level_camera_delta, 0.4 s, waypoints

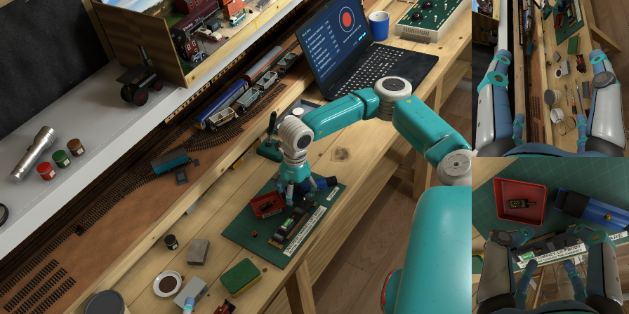R -40 1001 871, -14 99 -2, 94 12 -33, 62, tips 0 -38 123, 38 0 123, 0 38 123, -38 0 123. L -245 742 349, -7 52 85, 93 34 -14, 126, tips 0 73 123, 73 0 123, 0 -73 123, -73 0 123. Base. Camera 1090, -14 68 72, 98 20 0

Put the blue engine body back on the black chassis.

R516502536513422512501t500499500i500500500m500500500r499500500 L500500500 B500500500
